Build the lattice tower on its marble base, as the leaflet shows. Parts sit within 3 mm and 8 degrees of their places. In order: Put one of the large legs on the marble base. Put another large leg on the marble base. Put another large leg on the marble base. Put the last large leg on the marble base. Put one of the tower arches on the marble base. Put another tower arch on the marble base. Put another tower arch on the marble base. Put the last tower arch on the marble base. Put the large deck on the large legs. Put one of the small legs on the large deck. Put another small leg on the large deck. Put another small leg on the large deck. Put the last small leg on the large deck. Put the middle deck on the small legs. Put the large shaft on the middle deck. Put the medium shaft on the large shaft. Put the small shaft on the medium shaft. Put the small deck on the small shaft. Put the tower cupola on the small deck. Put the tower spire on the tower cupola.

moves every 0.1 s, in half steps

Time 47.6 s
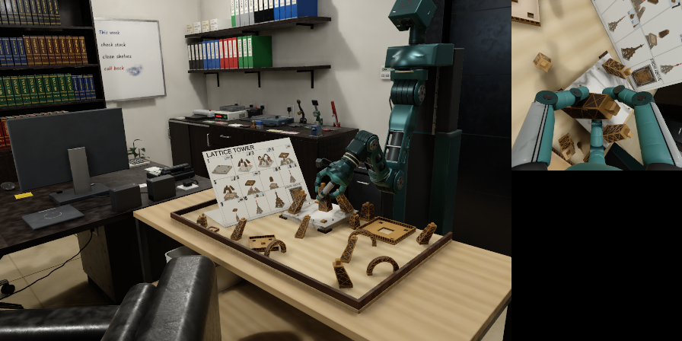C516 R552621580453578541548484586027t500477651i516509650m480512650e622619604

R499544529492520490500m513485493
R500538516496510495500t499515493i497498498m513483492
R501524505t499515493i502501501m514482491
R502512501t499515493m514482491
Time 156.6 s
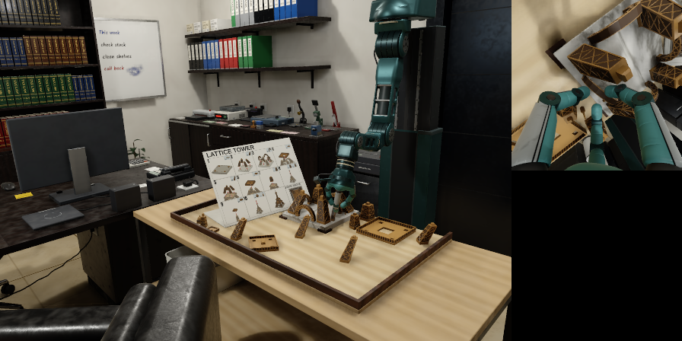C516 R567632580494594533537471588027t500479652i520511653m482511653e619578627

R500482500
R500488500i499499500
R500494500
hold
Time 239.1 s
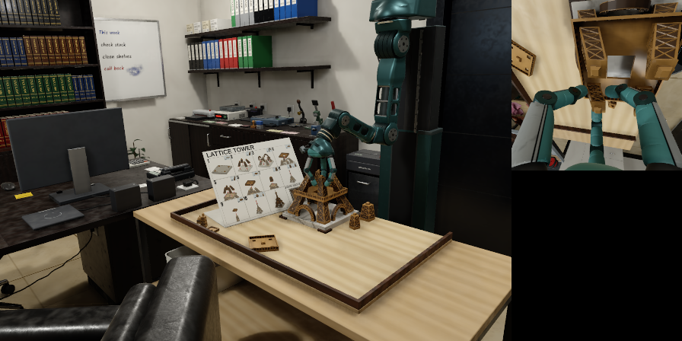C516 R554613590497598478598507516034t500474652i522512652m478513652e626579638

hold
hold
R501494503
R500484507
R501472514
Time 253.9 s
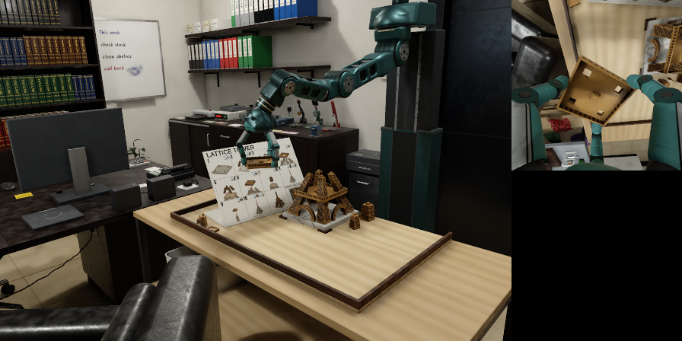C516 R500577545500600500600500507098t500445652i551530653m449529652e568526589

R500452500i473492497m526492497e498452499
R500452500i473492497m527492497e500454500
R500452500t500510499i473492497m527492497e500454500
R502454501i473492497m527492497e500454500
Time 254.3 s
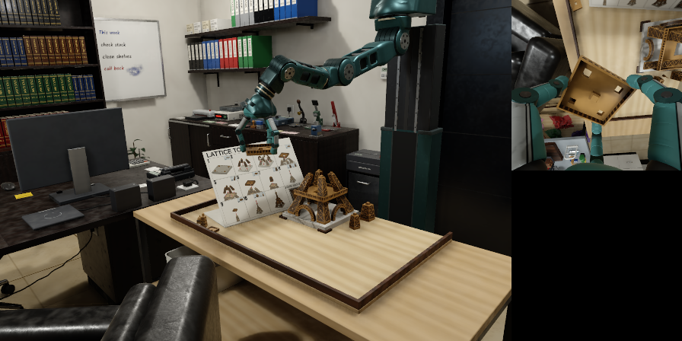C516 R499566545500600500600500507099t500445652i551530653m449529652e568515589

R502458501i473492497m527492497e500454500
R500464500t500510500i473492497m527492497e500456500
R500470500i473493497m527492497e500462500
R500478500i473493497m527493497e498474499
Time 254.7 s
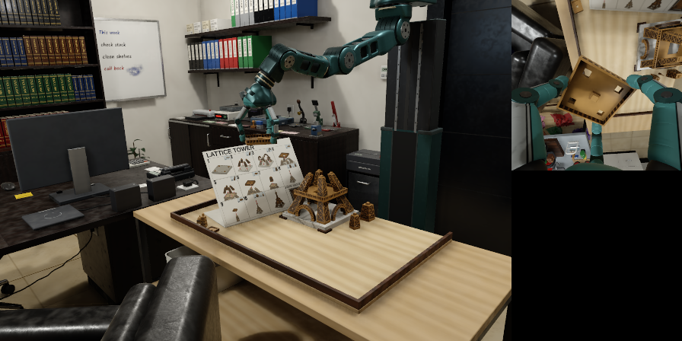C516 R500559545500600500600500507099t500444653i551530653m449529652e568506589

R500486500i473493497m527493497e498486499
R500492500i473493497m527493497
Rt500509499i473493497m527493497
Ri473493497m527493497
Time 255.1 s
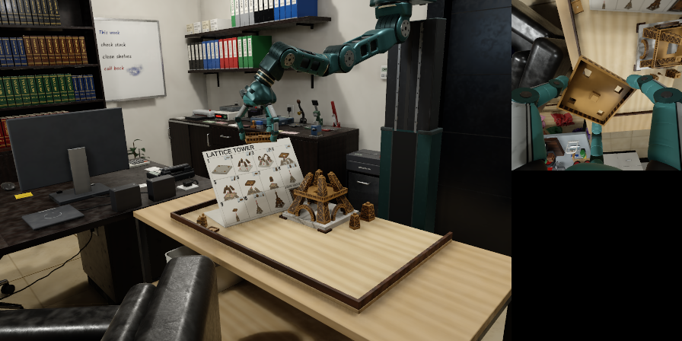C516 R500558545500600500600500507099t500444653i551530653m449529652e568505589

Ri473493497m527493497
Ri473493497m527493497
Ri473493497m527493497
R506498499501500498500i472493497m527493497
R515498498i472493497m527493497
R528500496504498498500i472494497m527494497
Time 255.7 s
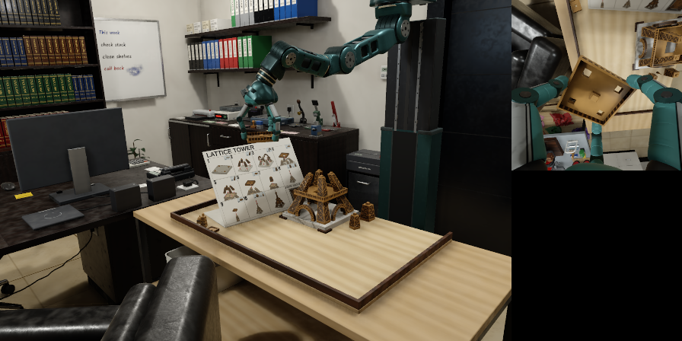C516 R502558545500600501600499508099t500444652i551530653m449529652e569506588

R542506497508496495500t500508500i473494497m527494497
R558510498508494495500i472494497m527494497
R575514499509492496500i472494497m528494497
R591516502508490498500i472494497m527494497
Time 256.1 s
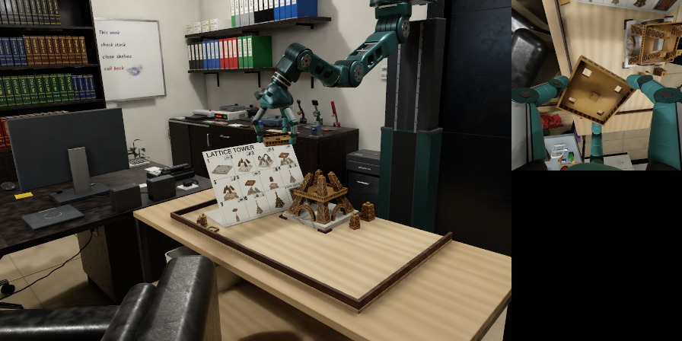C516 R515561545503600507599496512099t500444653i551530653m449529652e575517588

R600516501507486497500i472494497m527494497
R610518504505482496500i472494497m527494497
R615516507504480498500i472494497m528494497
R619516509503476499500i472494497m528494497
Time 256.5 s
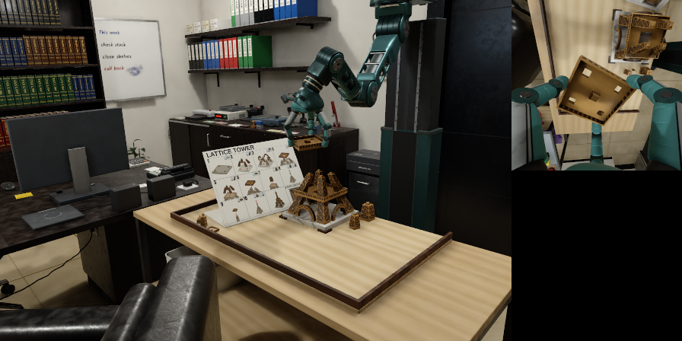C516 R539564546502599510597495526099t500444653i551530653m449529652e589535590

R619516509503472499500i472495497m528494497
R613514511503472499500t500508500i472495497m527495497
R603512512503472499500i472495497m528495497
R584510509501476498500i472494497m528495497
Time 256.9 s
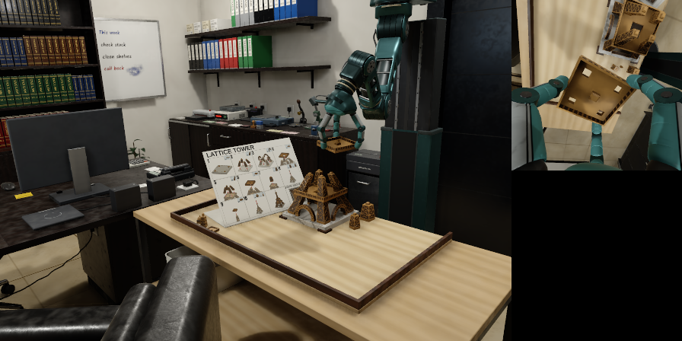C516 R562567548499599512589495545099t500444653i551530652m449529652e604547595

R566508507501480498500i472494497m528495497
R544504506501486498500i472495497m528495497
R527502502501492498500i472495497m528495497
R513502501i472495497m528495497
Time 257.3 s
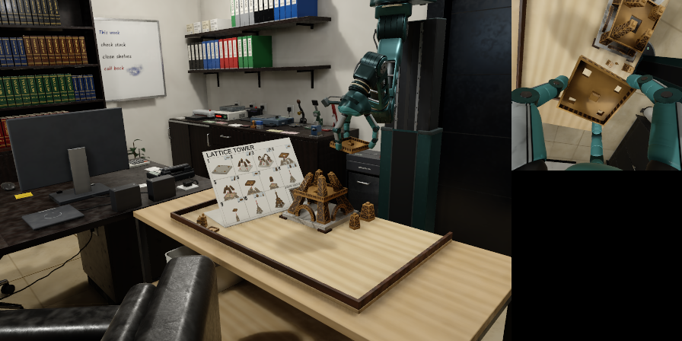C516 R571568549499599512585495553099t500444653i551530652m449529652e610551598

Ri472495497m528495497
Ri472495497m528495497
Ri472495497m528495497
R500498500i472495497m528495497
Ri472495497m528495497 B493500506
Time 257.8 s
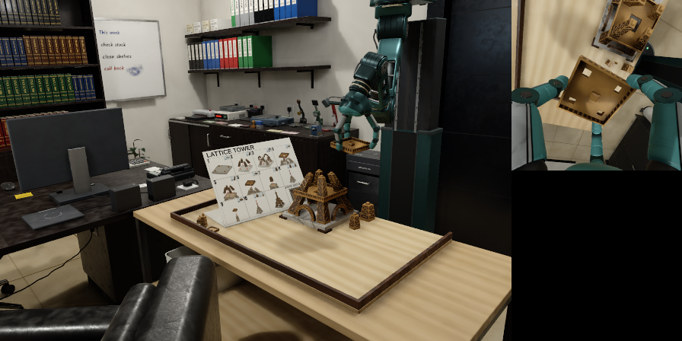C516 R571568549499599512585494553099t500444653i551530652m449529652e610551598

Ri472495497m528495497 B480500516
Ri472495497m528495497 B465499529
Ri472495497m528495497 B453498539
R514492507i472495497m528495497 B445498545
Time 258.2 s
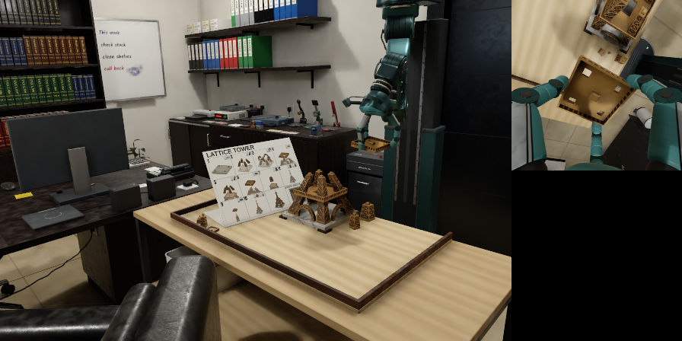C516 R593569554498599512579494560099t500444653i551530652m449529652e624551605

Ri472495497m528495497 B441498546
Ri472495497m528495497 B443498545
Ri472495497m528495497 B450498541
Ri472495497m528495497 B461499532
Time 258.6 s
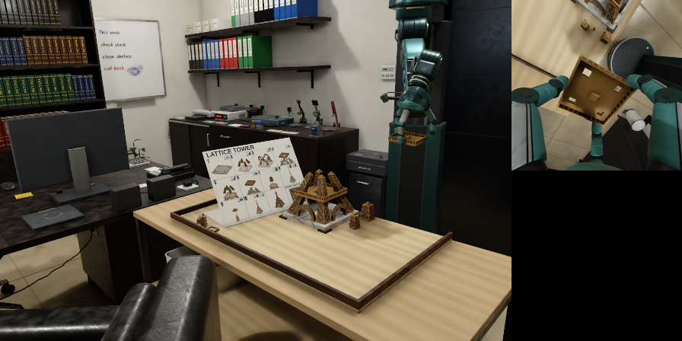C516 R624568565496599511571495570099t500444653i551530652m449529652e648551619

R493502496i472495497m528495497 B475499520
Ri472495497m528495497 B489500508
R492504494i472495497m528495497 B496500495
Ri472495497m528495497 B495500482
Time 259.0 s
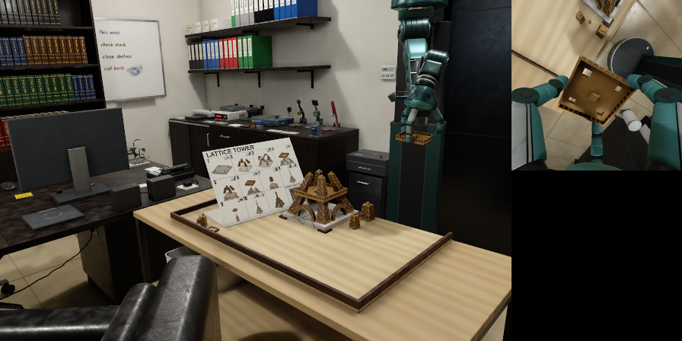C516 R628568568496599512570495571099t500444653i551530652m449529652e654551625

Ri472495497m528495497 B489500470
Ri472495497m528495497 B484500459
Ri472495497m528495497 B479501449
R503494508i472495497m528495497 B475501440
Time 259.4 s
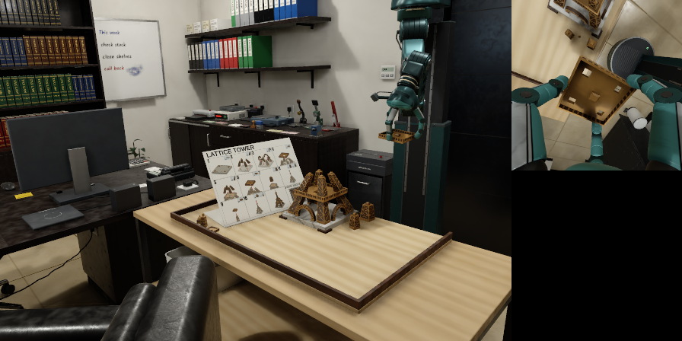C516 R617568582498599512579494561099t500444653i551530652m449529652e651551632

Ri472495497m528495497 B472501434
Ri472495497m528495497 B471502429
Ri472495497m528495497 B469502423
R500500500i472495497m528495497 B468502421
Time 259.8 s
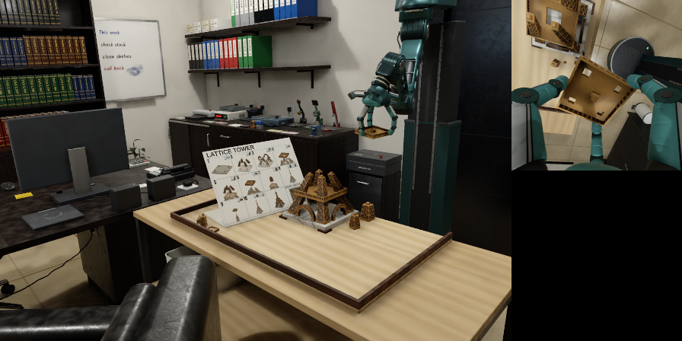C516 R603569606501599512590494543099t500444653i551530652m449529652e648551648

Ri472495497m528495497 B468502421
Ri472495497m528495497 B469502422
Ri472495497m528495497 B470502426
Ri472495497m528495497 B472502431
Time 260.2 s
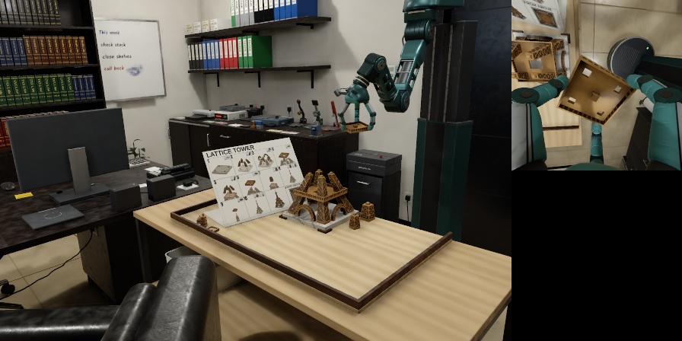C516 R596568636503599512598494521099t500444653i551530652m449529652e648551666

Ri472495497m528495497 B475502438
Ri472495497m528495497 B478501448
Ri472495497m528495497 B482501458
R500500498i472495497m528495497 B487501468
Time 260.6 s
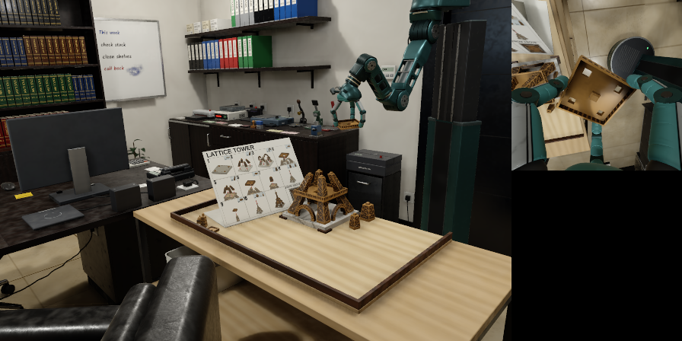C516 R595568655505599511600494506099t500444653i551530652m449529652e651551678

Ri472494497m528495497 B492501479
Ri472495497m528495497 B497500491
R498500496i472495497m528495497 B506500493
R498500496i472495497m528495497 B518500482
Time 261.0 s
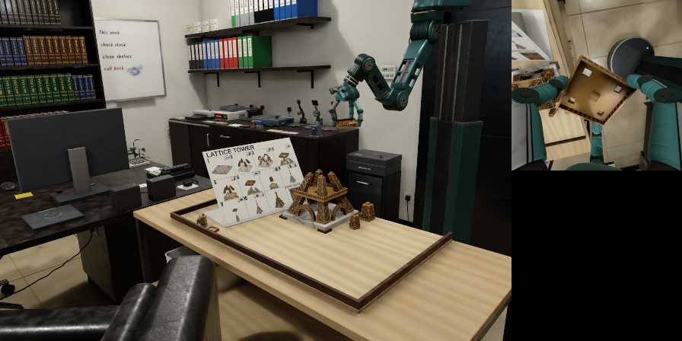C516 R593568658505599511600495503099t500444653i551530652m449529652e651551681

R494502500i472494497m528495497 B532499466
Ri472494497m528495497 B544498452
Ri472495497m528495497 B553498443
Ri472495497m528495497 B559497438
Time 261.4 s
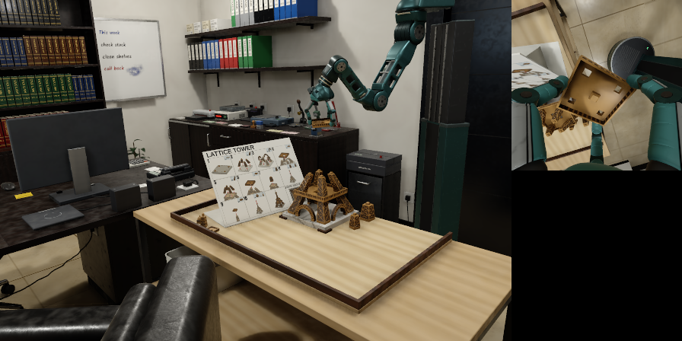C516 R566568673507599510599495488099t500444653i551530652m449529652e630551687

R496500502i472495497m528495497 B562497435
Ri472494497m528495497 B560497436
Ri472494497m528495497 B555497441
Ri472495497m528495497 B547498449
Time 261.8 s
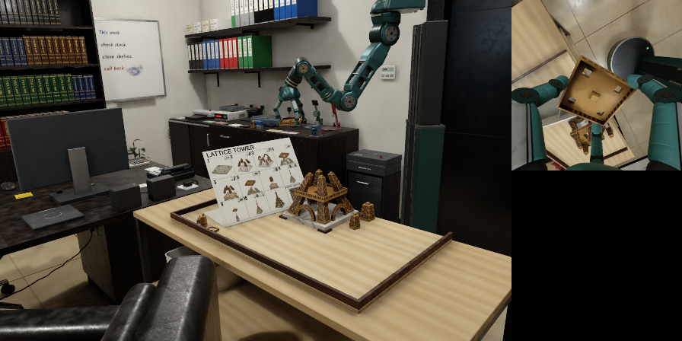C516 R536569698509599509595494470099t500444653i551530652m449529652e601551699

Ri472495497m528495497 B536498462
Ri472495497m528495497 B523499476
Ri472494497m528495497 B510500491
R510494494i472494497m528495497 B504500505
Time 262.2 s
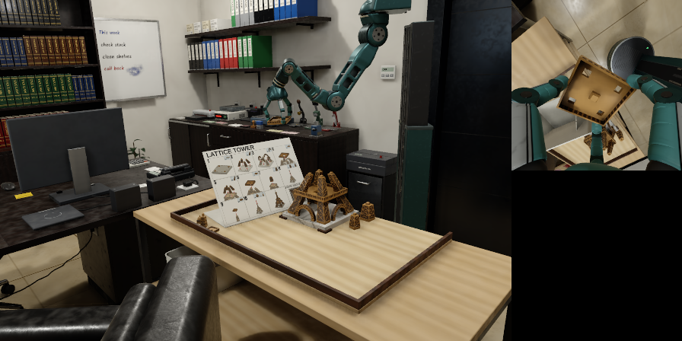C516 R527569708510599508593494464099t500444653i551530653m449529652e590551707

Ri472495497m528495497 B505500516
R503498497501500502500i472495497m528495497 B510500527
Ri472495497m528495497 B515500537
R489504499i472494497m528495497 B519500545
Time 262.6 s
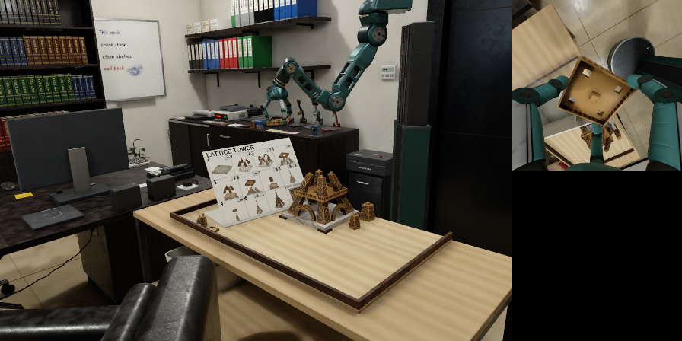C516 R524568697508599509596495473099t500444653i551530652m449529652e587551702

Ri472494497m528495497 B523501554
Ri472495497m528495497 B526501562
R505498497500498500500i472495497m528495497 B529501568
Ri472495497m528495497 B531502572
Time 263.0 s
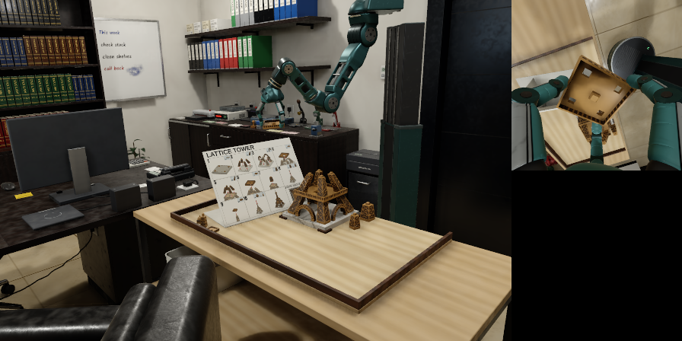C516 R518568673506599510600495492099t500444653i551530652m449529652e579551691

Ri472494497m528495497 B532502578
Ri472494497m528495497 B533502580
R498500498i472494497m528495497 B534502581
Ri472495497m528495497 B534503582
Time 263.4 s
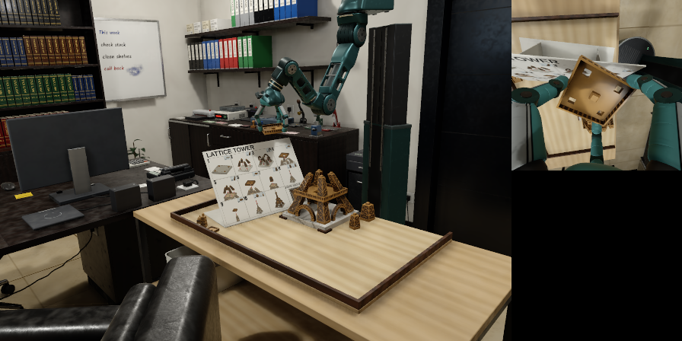C516 R516568642504599511599495516099t500444653i551530653m449529652e571551674

Ri472495497m528495497 B533503580
Ri472494497m528495497 B532502575
Ri472494497m528495497 B530502569
Ri472494497m528495497 B527502565
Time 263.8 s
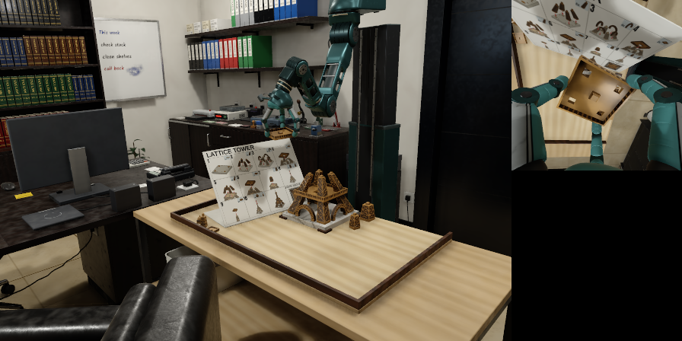C516 R522568613501599512593495537099t500444653i551530653m449529652e568551657

Ri472495497m528495497 B524502559
Ri472495497m528495497 B521501549
R501498503i472494497m528495497 B518501540
Ri472494497m528495497 B514501531
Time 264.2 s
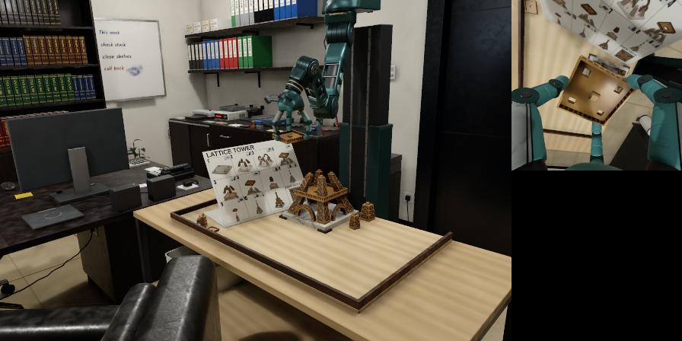C516 R528568596499599512586495550099t500444653i551530653m449529652e568551645

Ri472494497m528495497 B509501521
Ri472495497m528495497 B504501510
R500498504i472495497m528495497
Ri472494497m528495497
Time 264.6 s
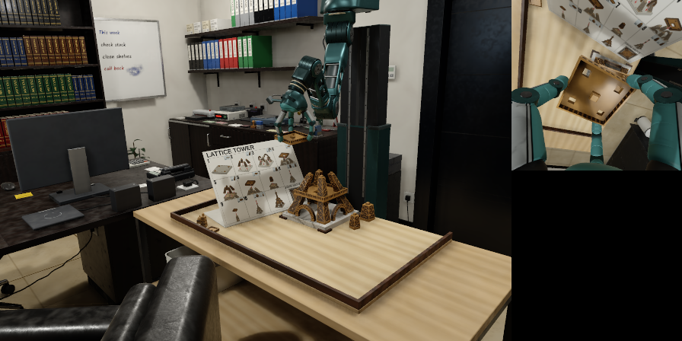C516 R530568593499599512585495553099t500444653i551530652m449529652e569551642

Ri472494497m528495497
R500500500500502500500i472494497m528495497
Ri472495497m528495497
Ri472495497m528495497
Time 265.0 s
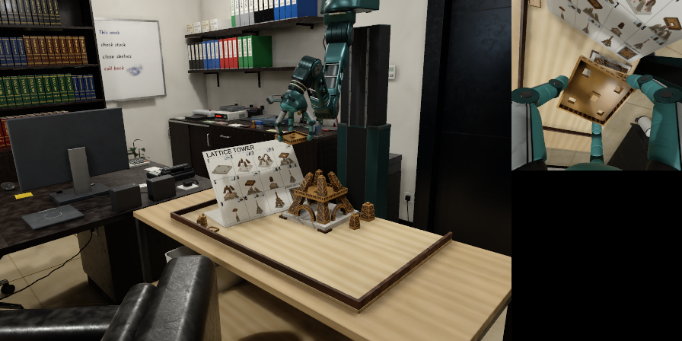C516 R530568594499599512585495552099t500444653i551530652m449529652e569551642

Ri472494497m528495497
Ri472494497m528495497
Ri472494497m528495497
Ri472495497m528495497 B500500500
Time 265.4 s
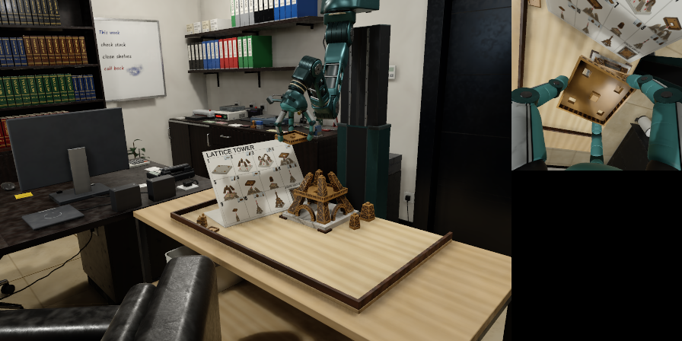C516 R530568594499599512585495552099t500444653i551530653m449529652e569551642

R502502501i472495497m528495497
R508506502i472494497m528495497
R519514507498498499500t500507499i472494497m528495497
R532522510496494500500i472494497m528495497
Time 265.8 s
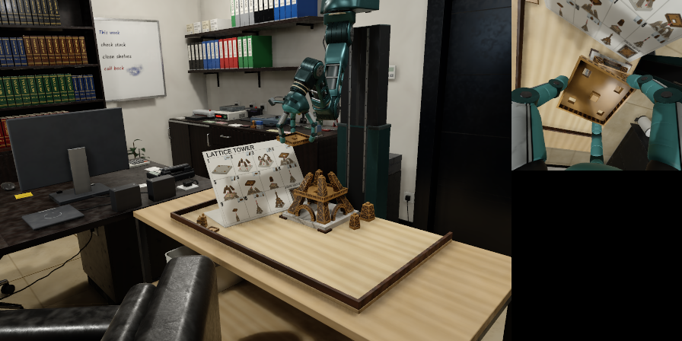C516 R532571594499599511585495553099t500444653i551530653m449529652e570552644

R545534515496492500500i472494497m528495497
R556542520494492499500i472495497m528495497
R566550523491490499500i472495497m528495497
R572558524491488499500i472495497m528495497
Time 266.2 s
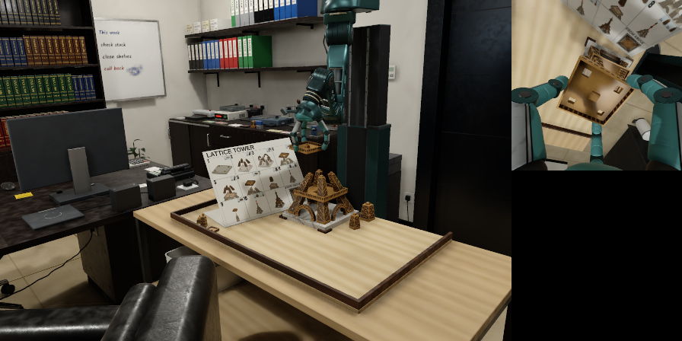C516 R545581598499600505581498559099t500444652i551530652m449529652e578559654

R567564524492488498500i472494497m528495497
R558566521492490498500i472494497m528495497
R540560515494492499500i472495497m528495497
R520554510i472495497m528495497
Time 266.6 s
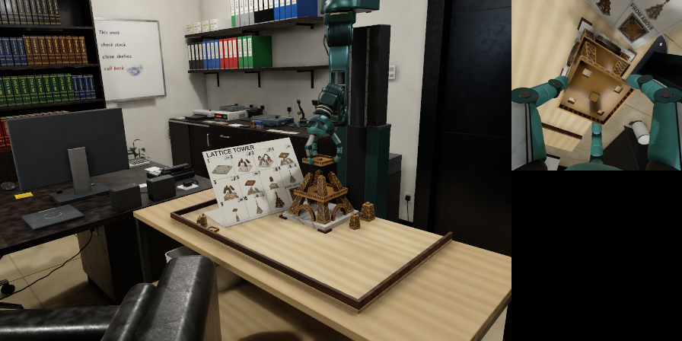C516 R556594602499600501576500565099t500444652i551530652m449529652e586564670

R509540505498498499500i472495497m528495497
R503526502i472495497m528495497
R500514500i472495497m528495497
R500504500i472495497m528495497
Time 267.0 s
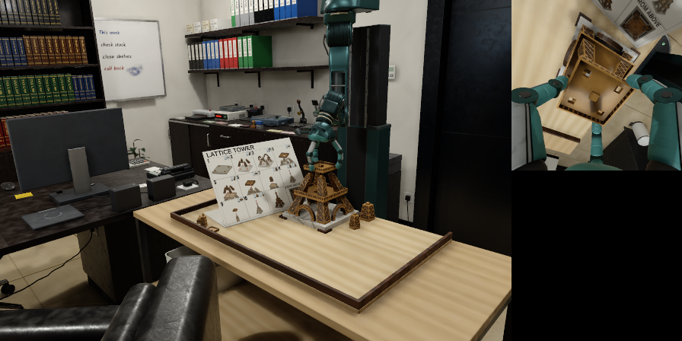C516 R557599602500600500576500565099t500444652i551530652m449529652e587565673

Ri472495497m528495497
Ri472495497m528495497
Ri472495497m528495497
Ri472495497m528495497
Ri472495497m528495497
Ri472495497m528495497
Ri472495497m528495497
R498502499500498500500i472495497m528495497
R497506498501498498500i472495497m528495497
R497508498i472495497m528495497
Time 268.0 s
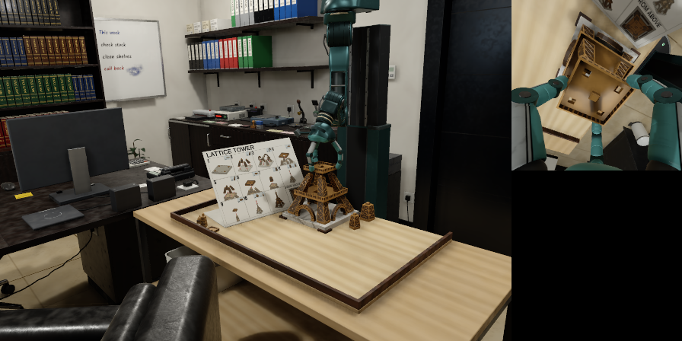C516 R556600602500600500575500566099t500444652i551530652m449529652e587565673

R497510498i472495497m528495497
R498512499502498501500i472495497m528495497
R500510500i472495497m528495497
R500510500500500500500i472495497m528495497
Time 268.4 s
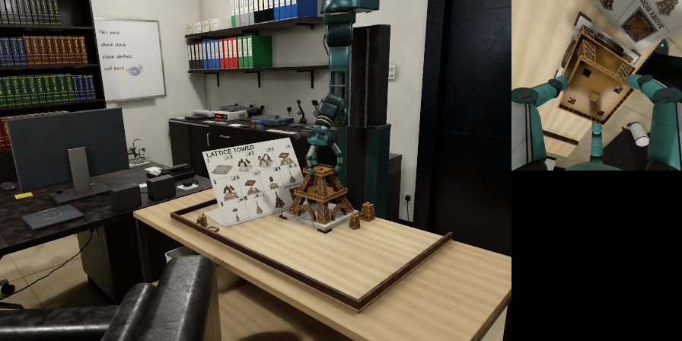C516 R556602602500600502575499566099t500444652i551530652m449529652e587565673

R500512500i472495497m528495497
R500512500i472495497m528495497
Ri472495497m528495497
Ri472495497m528495497
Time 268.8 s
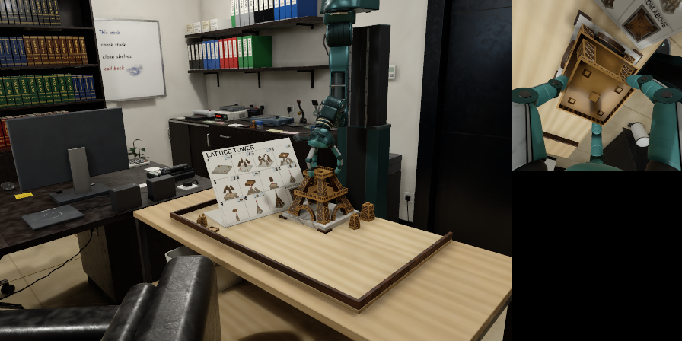C516 R556604602500600501575499566099t500444652i551530652m449529652e587565674

Ri472495497m528495497
Ri472495497m528495497
Ri472495497m528495497
Ri472495497m528495497
Ri472495497m528495497
Ri474493498m526493498
Rt500503500i488497500m512497500
Rt500499500i500500501m500500501
Ri501500500m499500500
Rt500498500i501501500m499501500
Rt500498500i501501500m499501500
Rt500496500i502501500m498501500
Rt500490500i508504500m493504500
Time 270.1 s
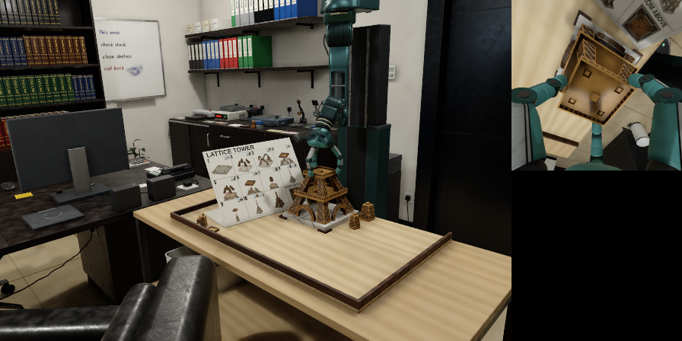C516 R556604602500600501575499566105t500441652i554531653m447531653e587565674

hold
Rt500494500i504502500m496502500
Ri500500499
hold
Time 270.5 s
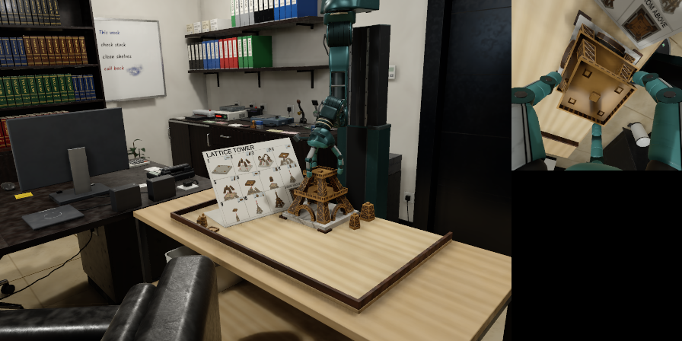C516 R556604602500600501575499566119t500432653i559534652m441534653e587565674

hold
R500496500
R500490500
R500480500
R500470500
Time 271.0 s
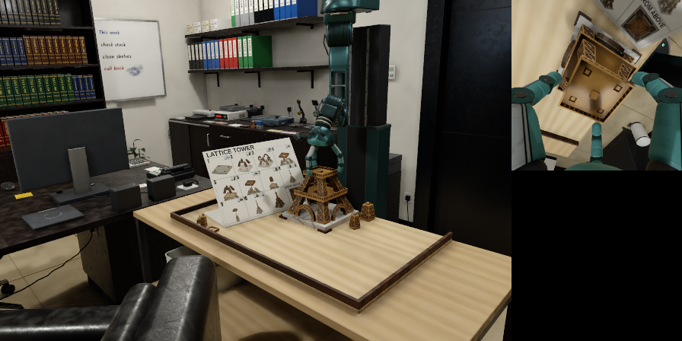C516 R556602602500600501575499566119t500432653i559534652m441534653e587565673

R500470500
R500478500
R500486500
hold
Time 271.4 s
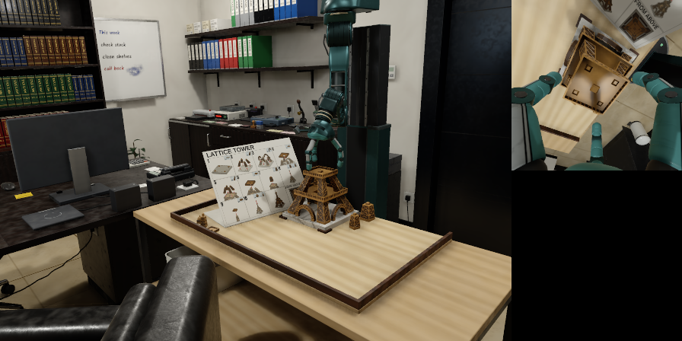C516 R556597602500600501575499566119t500432653i559534652m441534653e586565672

hold
R500500500t500501500i498499501
R501492498t500507500i494496501m505497500
R501482498t500512500i489494500m510494500
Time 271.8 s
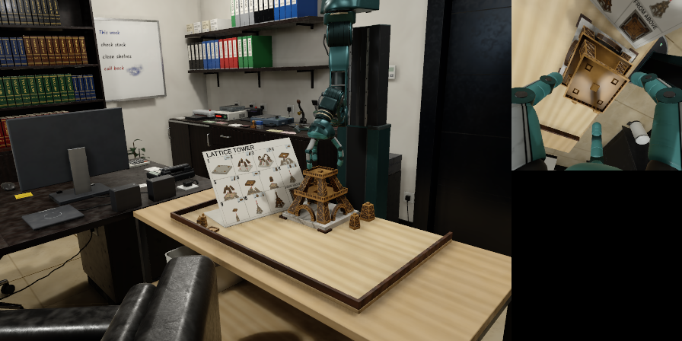C516 R556596602500600501575499566112t500436653i556532653m443533653e586565671

R508470495499498502500i490494500m510494500
R520466491t500507500i490494500m510494500
R537472485499498502500i490494500m510494500
R554486481499496502500t500503500i490494500m510494500
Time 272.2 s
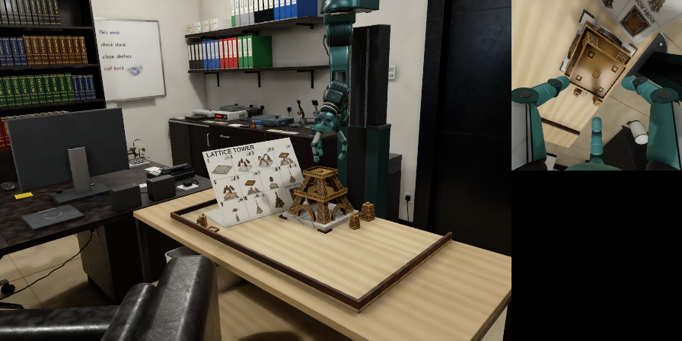C516 R562590600499600500574501567087t500445653i543525653m456526653e587564668

R572508478t500505500i490494500m510494500
R586526477502500497500t500508500i490494500m510494500
R594548479503504495500t500511500i490494500m511494500
R592568478502506497500t500512500i495497500m505497500
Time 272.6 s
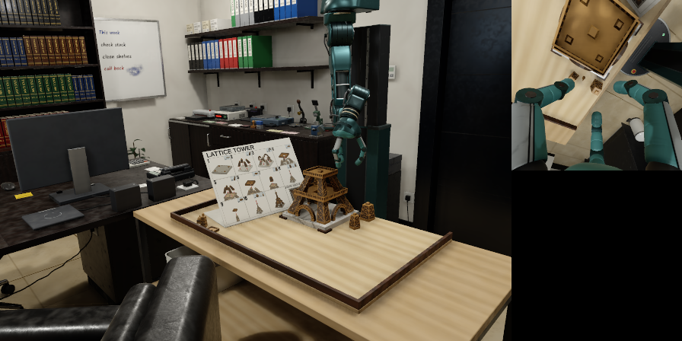C516 R580597595500600502575499566063t500455653i532518653m468519653e590564667

R582584479501506498500t500512500i496498500m505497500
R571592479500504500500t500502499i497498499m503498499
R554594484t500506498i489494497m511493497
R543590486497500501500t500504500i499499500m501499500
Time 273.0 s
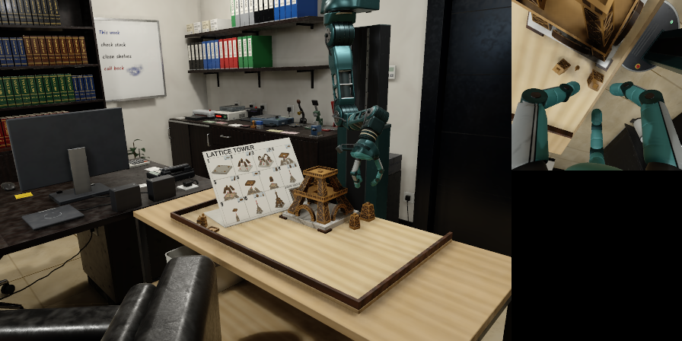C516 R594617591500600502576499565047t500463651i525515651m474515651e594564666

R528578491496498500500t500506500i495497499m505497499
R516560496t500499501i505503501m496502501
R507542500t500501501m497502501
R503524502i504502501
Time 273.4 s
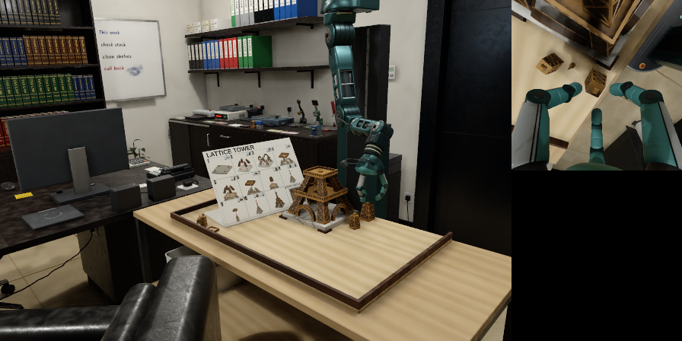C516 R598629590500600501576500565049t500466653i528516652m472516652e595563665

R502512501t500501500
R500504500
hold
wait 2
R499504502
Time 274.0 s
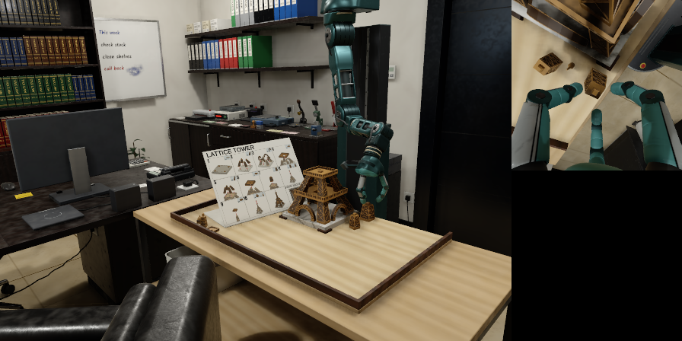C516 R598630590500600500576500565050t500466652i529517652m471516653e595563665

R499510502
R497522501
R498530499
R500534500
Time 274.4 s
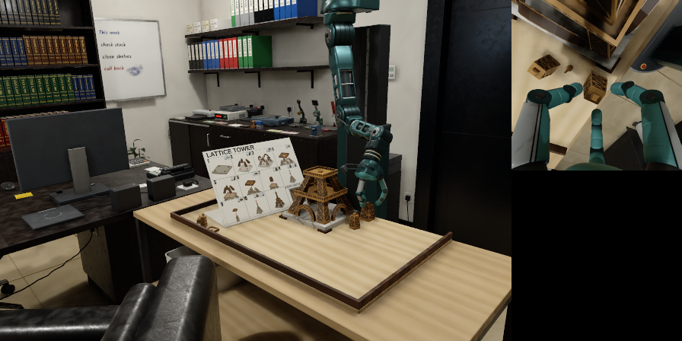C516 R598634590500600501576500565050t500466652i529517652m471516653e595563664

R500532500
R500524500
R500516500
hold
